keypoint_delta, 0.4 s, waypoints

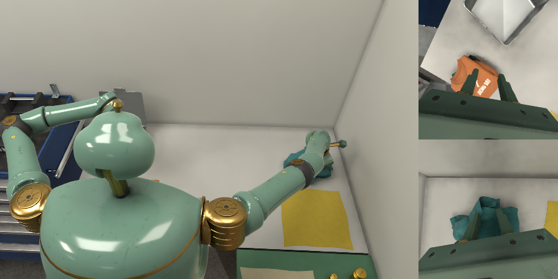R 483 1085 869, 39 89 24, 26 14 -95, 36. L -338 912 806, 0 100 0, 91 0 40, 43. Base. Camera 1131, -1 74 68, 100 1 0

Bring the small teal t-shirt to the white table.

R495512498509495500514491501 L500500500 B500500500
